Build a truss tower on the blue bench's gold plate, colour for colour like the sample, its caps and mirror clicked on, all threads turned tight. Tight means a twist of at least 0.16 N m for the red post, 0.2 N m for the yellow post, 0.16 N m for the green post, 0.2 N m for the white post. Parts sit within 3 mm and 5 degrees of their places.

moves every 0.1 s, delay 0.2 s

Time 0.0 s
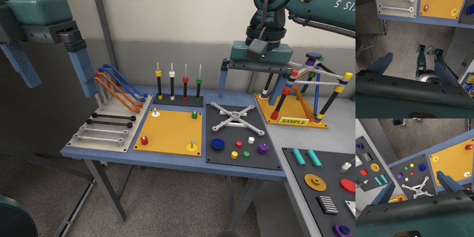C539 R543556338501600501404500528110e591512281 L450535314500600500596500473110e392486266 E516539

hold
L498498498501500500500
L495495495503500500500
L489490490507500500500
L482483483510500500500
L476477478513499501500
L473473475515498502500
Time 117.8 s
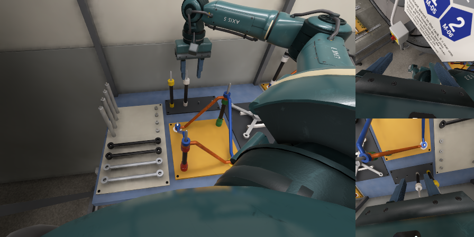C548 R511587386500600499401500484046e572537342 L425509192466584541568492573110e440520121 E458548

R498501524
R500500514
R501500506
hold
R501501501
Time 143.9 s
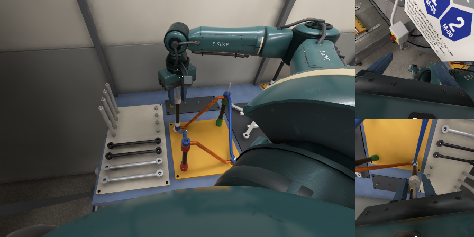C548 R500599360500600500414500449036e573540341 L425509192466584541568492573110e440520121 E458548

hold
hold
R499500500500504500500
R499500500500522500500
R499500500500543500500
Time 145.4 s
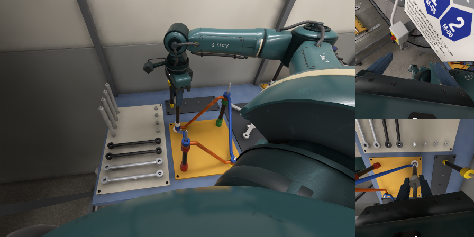C548 R500599360500600500486500599025e573542341 L425509192466584541568492573110e440520121 E458548

R501500499499555500500
R501500499499555500500
R500500499499555500500
R500500499499555500500
R500500498499554500500
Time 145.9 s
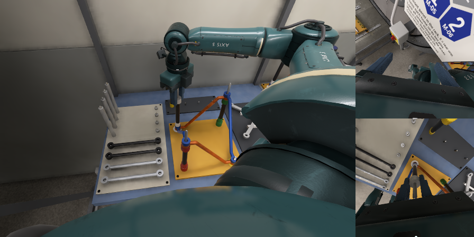C548 R500599360500600500577500563025e573541341 L425509192466584541568492573110e440520121 E458548

R500500498499554500500
R500500498499555500500e501497500
R500500498499555500500
R500500498499554500500
R500500498500553500500
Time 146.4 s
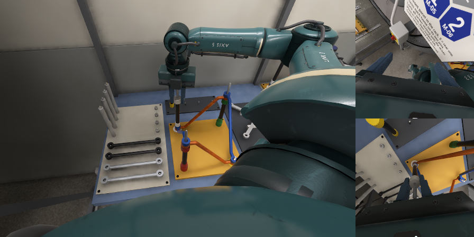C548 R500599360500600500595500468025e573541341 L425509192466584541568492573110e440520121 E458548

R499500498500541500500
R499500499500526500500
R499500499500513500500
hold
hold
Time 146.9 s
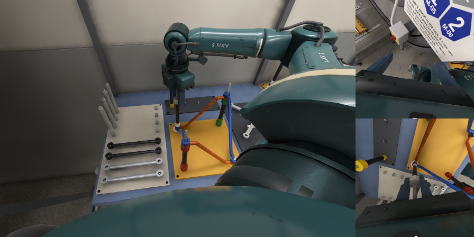C548 R500599360500600500558500418025e573542341 L425509192466584541568492573110e440520121 E458548

R499500499500501500521
hold
hold
hold
R500499500
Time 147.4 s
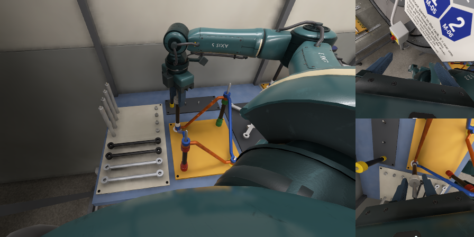C548 R500599360500600500557500418046e573542342 L425509192466584541568492573110e440520121 E458548

R500492500
R501483501500497501500
R507475509500488501500
R513470518500477500500
R516474527500465500500
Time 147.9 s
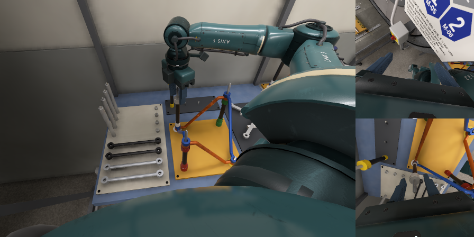C548 R501593361500600500563500422046e574540341 L425509192466584541568492573110e440520121 E458548

R516483532499457500500
R511491533500453500500
R504495532500452500500e491497505
R497498531501453500500e484496508
R490500530501453500500
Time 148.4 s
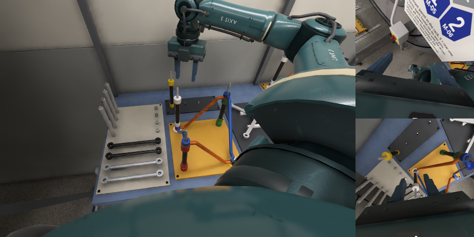C548 R507584378500600499599500488046e573538342 L425509192466584541568492573110e440520121 E458548

R483502528501453501500
R478503526501454501500
R476505522501459500500
R477506517501467500500
R483507511500478501500
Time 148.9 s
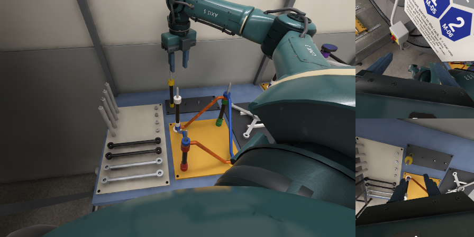C548 R499585392500600499576500565046e559538347 L425509192466584541568492573110e440520121 E458548

R490507506500488500500
R496505503501495500500
R498502501
hold
R500500500500500500500
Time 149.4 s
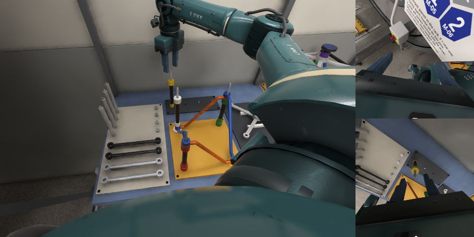C548 R494587396500600500559500581046e552539348 L425509192466584541568492573110e440520121 E458548

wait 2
R500510500
R500522500
R500534501
R499539501
R499533501
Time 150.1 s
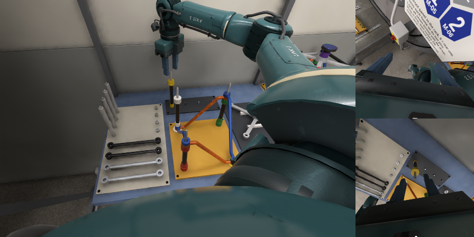C548 R494594396500600500559500581046e552542348 L425509192466584541568492573110e440520121 E458548

R500521501
R500510500
hold
hold
hold
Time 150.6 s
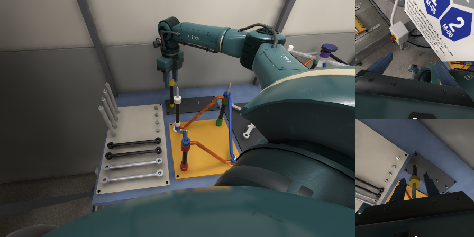C548 R494606396500600500559500581046e551546348 L425509192466584541568492573110e440520121 E458548

R500500500
hold
hold
R500500500500500500460
R500500500500500500460
R500500500500500500460
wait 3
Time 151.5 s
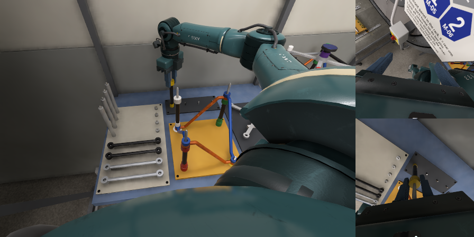C548 R494606396500600500559500581025e551546348 L425509192466584541568492573110e440520121 E458548

R500496500
R500490500
R503484497500494500500
R510481493500484500500
R518479487500471500500
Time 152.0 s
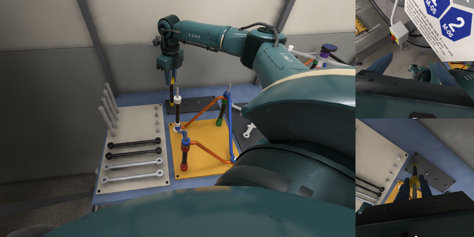C548 R494603396500600500556500583025e552544348 L425509192466584541568492573110e440520121 E458548

R524478480500459500500
R526480475500452500500
R525481474500450500500
R523482473499449500500
R521483472499449500500
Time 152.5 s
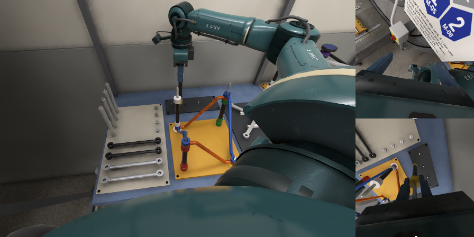C548 R506592385500600501484499599025e569540343 L425509192466584541568492573110e440520121 E458548

R519485470500448500500
R516486469500448500500
R514487468499448499500
R511488467499449499500
R509491467499449500500
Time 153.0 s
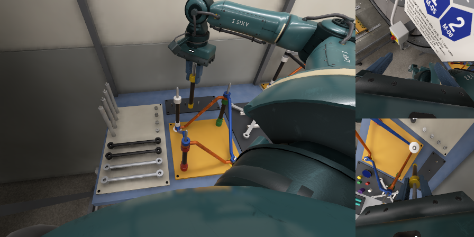C548 R515584369500600500410500543025e583537336 L425509192466584541568492573110e440520121 E458548

R507494466500448500500
R504498464500449500500
R502503463499449500500
R500513466499454500500
R499524472500462500500
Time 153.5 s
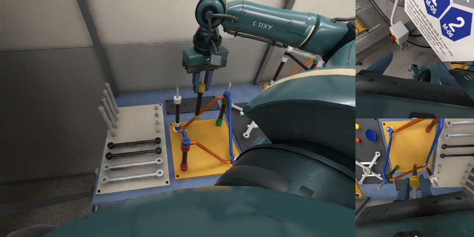C548 R518581350500600500413500451025e591536330 L425509192466584541568492573110e440520121 E458548

R498527481500474500500
R499521491499488500500
R499513498499496500500
hold
R500501500
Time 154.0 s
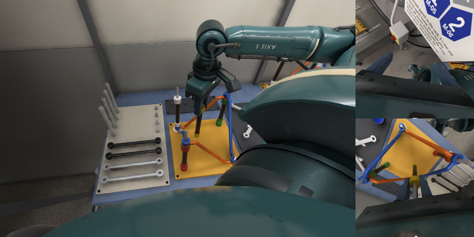C548 R518592341500600499440499420025e592536329 L425509192466584541568492573110e440520121 E458548

R500500500
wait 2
B496499498
B484497493
B468494487
B455492482
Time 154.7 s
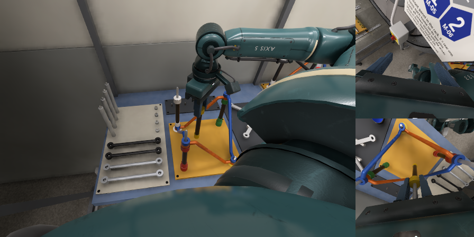C548 R518593341500600499440499420025e594537327 L425509192466585541568492573110e441520120 E458548

B450491480
B452491480
B462492484
B476495490
hold
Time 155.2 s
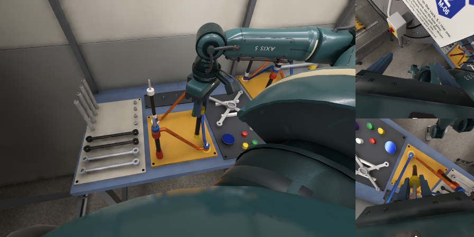C548 R517593341500600499440499420025e594537327 L425509192466584541568492573110e440520120 E458548

R498501501500500499500
hold
R500500500
hold
hold
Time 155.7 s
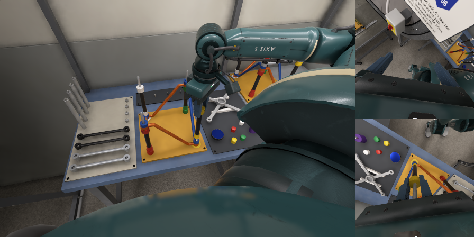C548 R518593341500600499440500420025e592537328 L425509192466585541568492573110e440520121 E458548

hold
hold
hold
R501502500
R501504501
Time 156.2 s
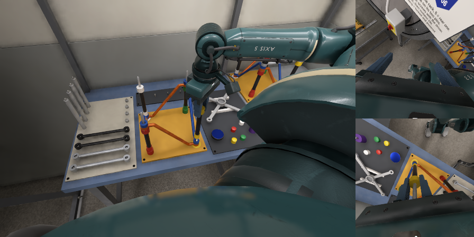C548 R518593341500600500440500420025e592537329 L425509192466584541568492573110e440520121 E458548

hold
R500501501
hold
hold
hold
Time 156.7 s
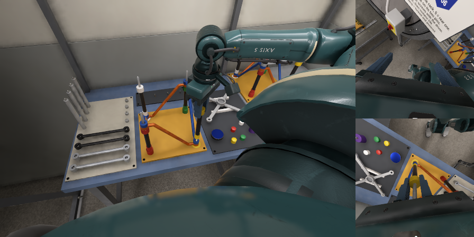C548 R518594341500600500440500420025e592537329 L425509192466584541568492573110e440520121 E458548

R500501500
R500502500
R500504500
R500505500
R500505500
R500505500
R500505500
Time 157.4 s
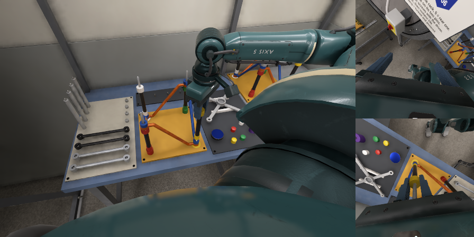C548 R518596341500600500440500420025e592537329 L425509192466584541568492573110e440520121 E458548

R500505500
R500505500
R500504500
R500500500500500500500
R500500501
